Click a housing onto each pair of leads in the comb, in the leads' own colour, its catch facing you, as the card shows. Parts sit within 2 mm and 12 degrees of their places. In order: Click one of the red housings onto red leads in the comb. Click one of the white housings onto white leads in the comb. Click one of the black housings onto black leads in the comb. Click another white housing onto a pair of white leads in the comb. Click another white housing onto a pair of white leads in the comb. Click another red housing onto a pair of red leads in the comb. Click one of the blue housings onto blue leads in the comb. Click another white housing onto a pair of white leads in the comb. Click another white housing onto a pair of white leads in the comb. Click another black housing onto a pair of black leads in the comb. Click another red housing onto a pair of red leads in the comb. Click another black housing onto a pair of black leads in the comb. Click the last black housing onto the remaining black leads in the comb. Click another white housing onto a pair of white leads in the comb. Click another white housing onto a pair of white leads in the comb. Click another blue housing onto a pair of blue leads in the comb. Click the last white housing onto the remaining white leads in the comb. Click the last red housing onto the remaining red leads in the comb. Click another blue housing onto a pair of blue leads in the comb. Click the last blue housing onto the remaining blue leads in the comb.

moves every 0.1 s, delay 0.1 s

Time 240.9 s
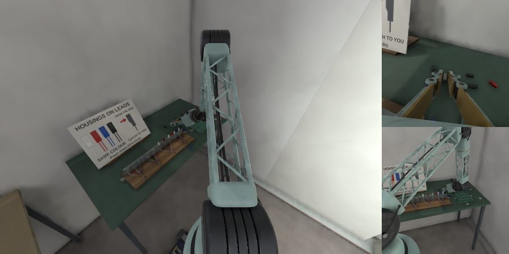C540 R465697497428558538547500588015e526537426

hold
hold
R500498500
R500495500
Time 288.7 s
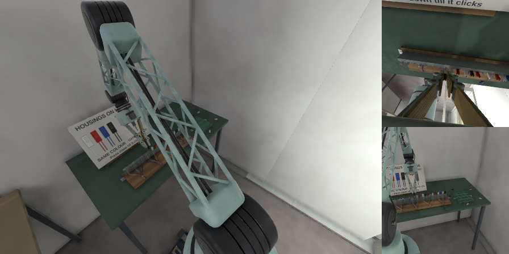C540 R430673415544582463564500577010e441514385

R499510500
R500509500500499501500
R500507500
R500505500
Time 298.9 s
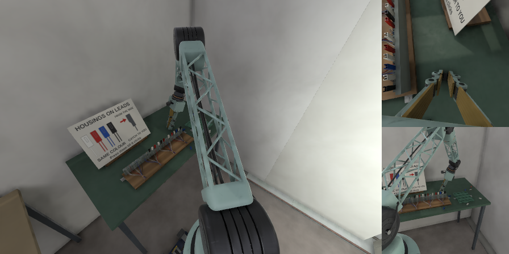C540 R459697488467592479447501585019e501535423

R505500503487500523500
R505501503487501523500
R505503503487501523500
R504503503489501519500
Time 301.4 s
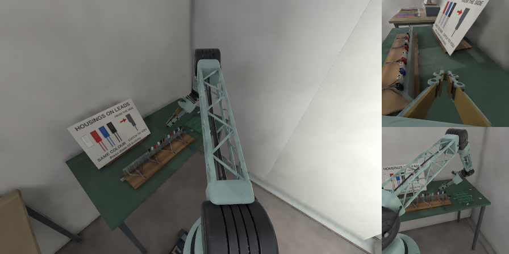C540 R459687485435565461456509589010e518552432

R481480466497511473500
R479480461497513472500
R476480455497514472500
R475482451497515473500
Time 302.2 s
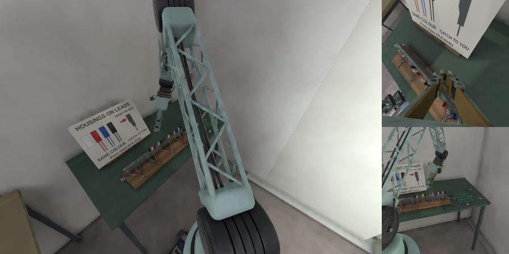C540 R441673450477593473512530594010e485504400

R474492445494514477500
R474494446494513476500
R474497446494512474500
R474499447495512472500
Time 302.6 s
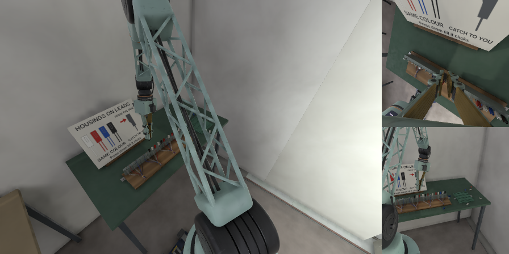C540 R431669428500595470541527587010e467498387

R477502452496509473500
R481503459498507475500
R485506468499505479500
R488507476499504483500
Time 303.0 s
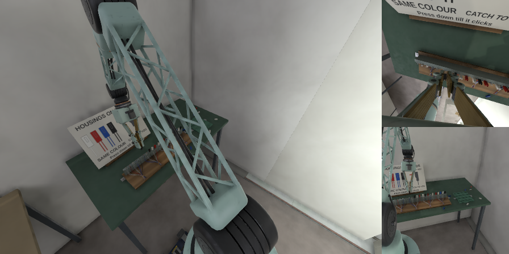C540 R422669408529589465560511579010e445503378

R492508484499502488500
R496508490499501493500
R498506495499500497500
R499503499
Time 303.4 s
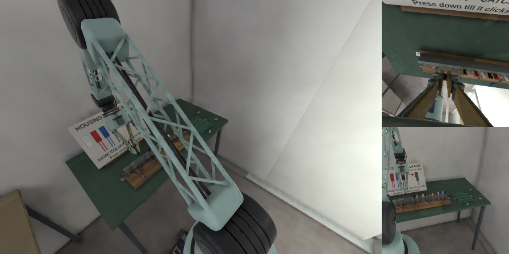C540 R418672401544582464564500577010e433512376

hold
hold
R500504500
R500508500
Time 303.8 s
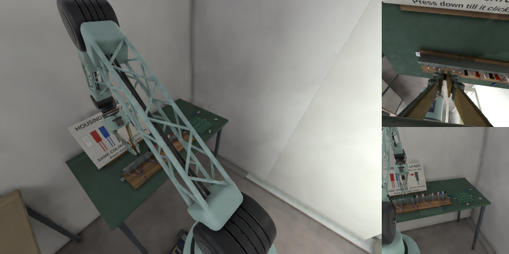C540 R418672400544582463564500577010e433513376

R500510500
R500508500
R500507500
R500505500
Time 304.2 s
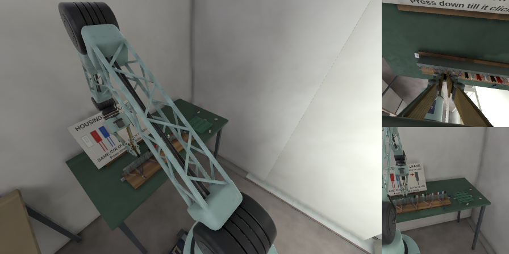C540 R418676400544582463564500577010e432515377

R500503500
hold
hold
R500505500
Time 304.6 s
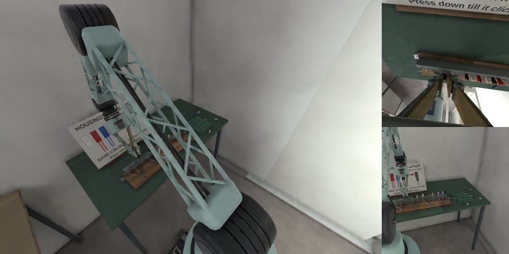C540 R418677400544582463564500577010e431516378

R500510500
R500514500
R500514500
R500511500
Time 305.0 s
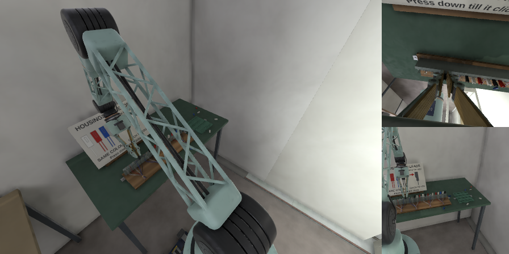C540 R418680401545581463564500577010e430518379

hold
hold
R500502500
R500499500
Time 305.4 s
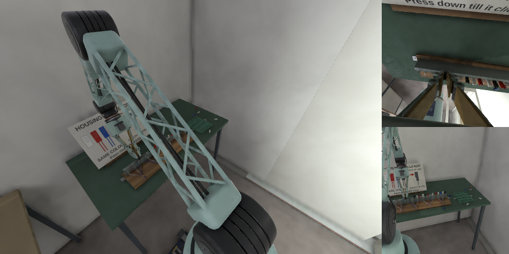C540 R418681401545581463564500577010e429520379

R500498500
R500498500
hold
hold
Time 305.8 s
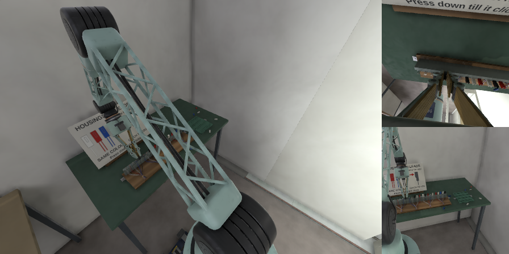C540 R418681400544582464564500577010e431517378

R500499500500500499510
R500499500500500500505
hold
hold
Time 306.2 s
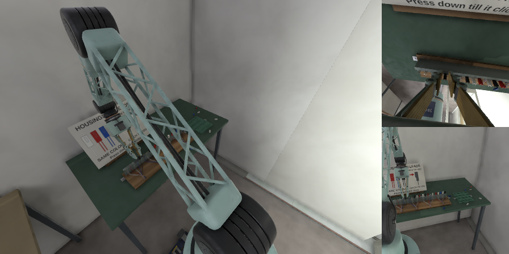C540 R418680400544582464564500577020e430518378

R500500500
hold
R500498500
R500496500
R500492500
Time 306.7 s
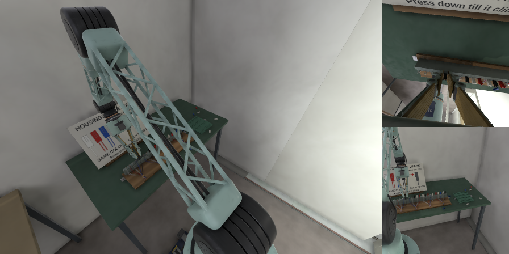C540 R418680400544582463564500577015e431517378

R500489500
R505486504
R513485512500502502500
R525487522500503506504
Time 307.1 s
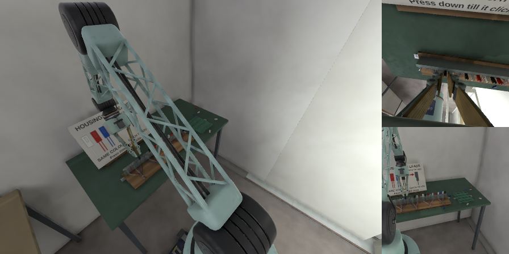C540 R418676401544582464564500577015e432514377

R535490530499503512500
R542493535499502517500
R546494539499500520500
R547495540501498520500
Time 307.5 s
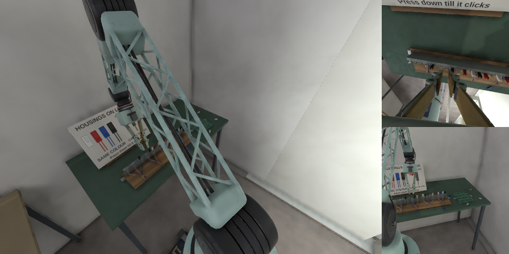C540 R431672412530587462566510575019e449506384

R548496540503498519500
R548497540504497518500
R549499541505496517500
R548500541505496515500
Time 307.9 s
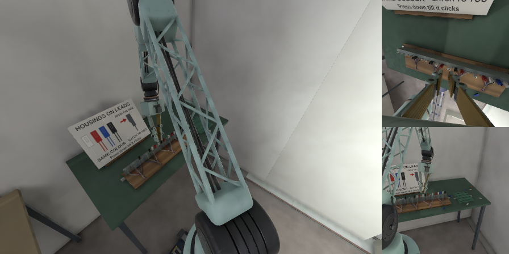C540 R451670428506593464558526577019e475499392

R548500540505496514500
R548501540506495514500
R548502540506494513500
R548503539506493513500
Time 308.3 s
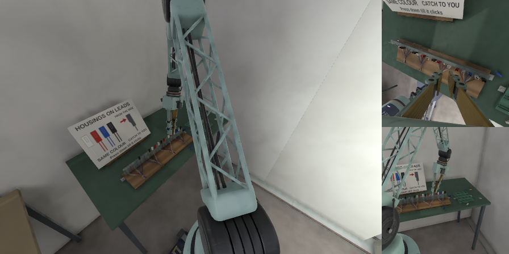C540 R470670445487594469546533582019e498498399

R547504539505493513500
R548505540505493514500
R548505540505493515500
R548505539506493516500
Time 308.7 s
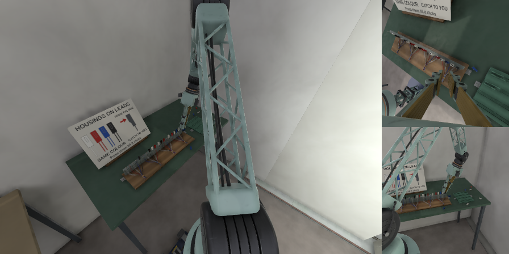C540 R490671461472592472531536588019e518504407

R548506539506492517500
R548507539507492518500
R548508539507492519500
R548508538508492519500
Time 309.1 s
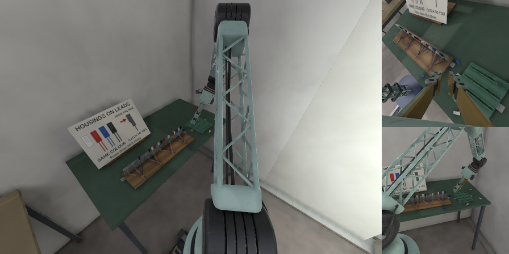C540 R510673477455585474511534593019e540518416

R548509538509492519500
R548511538510493517500
R548512538511495515500
R547513538511497512500
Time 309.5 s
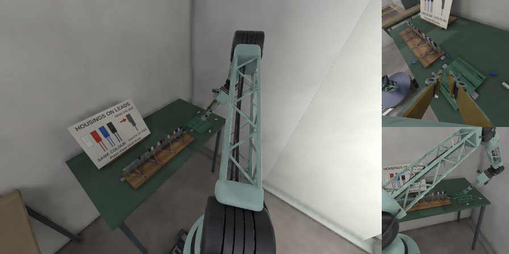C540 R530676493438575476492524597019e561540423

R546515538511498509500
R543516537511500505500
R537517533510502502500
R530517527508503501500
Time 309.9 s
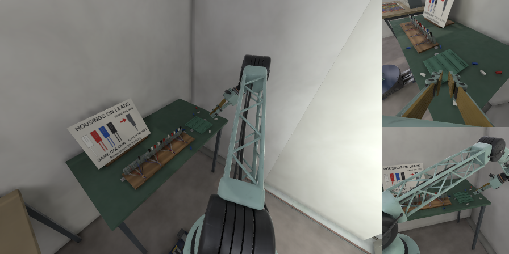C540 R549682509430569482484509598019e576563427

R522518521506503500500
R514517514504503499500
R507512509
R502508505
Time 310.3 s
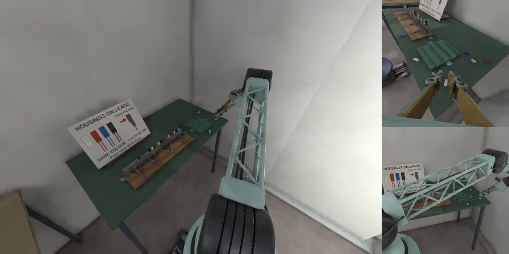C540 R560688517430570489486501599019e582577428

hold
hold
hold
hold
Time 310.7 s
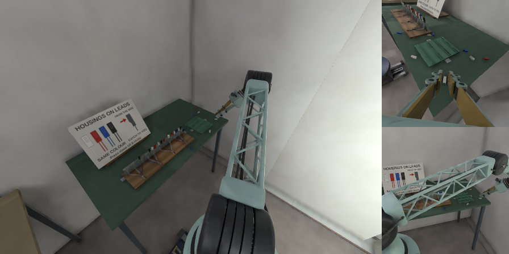C540 R561690519430570490487501599019e583579428

R500506500
R500512500
R499515500
R499512500
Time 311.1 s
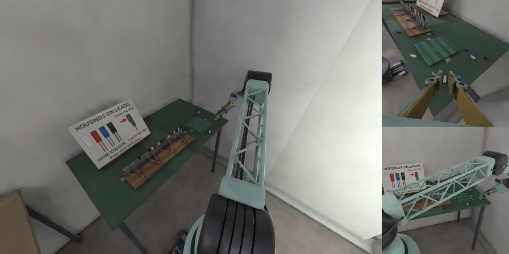C540 R561693519430571491487500599019e583580428

R500508500
R501506501
R500503500
R500502500501500500481
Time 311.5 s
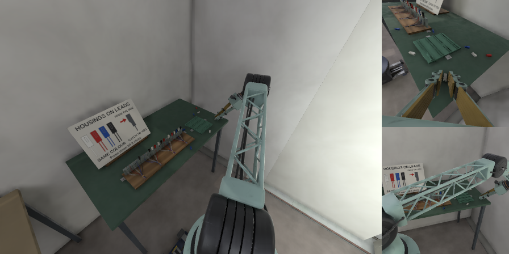C540 R561696519430571490487501599019e583583428

hold
hold
hold
hold
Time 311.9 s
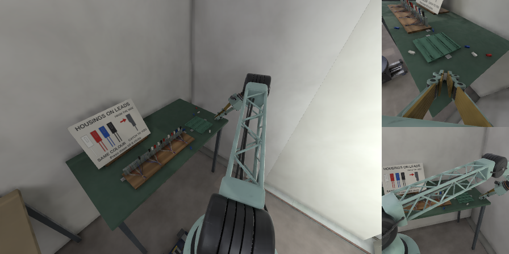C540 R561697519430571491487500599010e583583428

hold
R500499500
R500497500
R499494499
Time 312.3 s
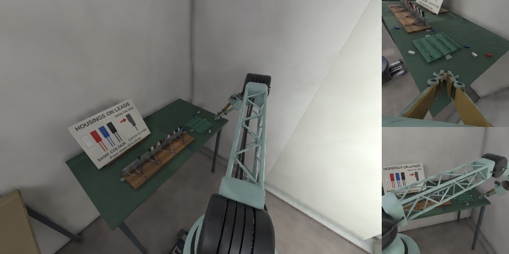C540 R561697519430571491487500599010e583583428

R496488494
R492484488
R487483479
R482486471
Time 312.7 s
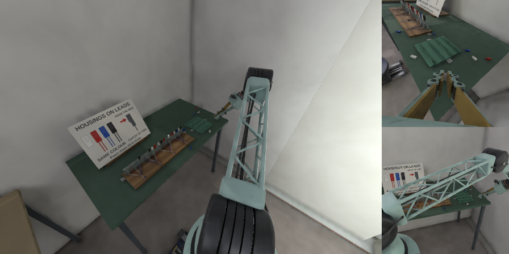C540 R558692516429570492488499599010e583575427

R478489464
R476492461
R474494458
R472495455
